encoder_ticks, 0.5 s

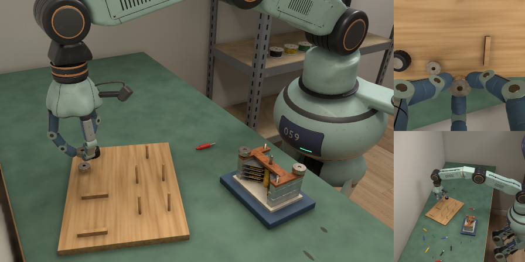R joints 10 52 41 2 77 -37, 651 -113 97, 0 0 -100, 89 46 1, 18, tips 0 -17 146, 15 9 147, -15 8 146. Torso joints 223. Base. Camera 890 457 497, -59 -62 -52, -74 67 3
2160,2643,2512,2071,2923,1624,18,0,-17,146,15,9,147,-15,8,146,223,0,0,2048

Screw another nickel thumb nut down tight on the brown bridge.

2102,2379,2948,2061,2751,1076,3,0,-5,140,-2,-1,137,1,0,137,223,0,0,2048
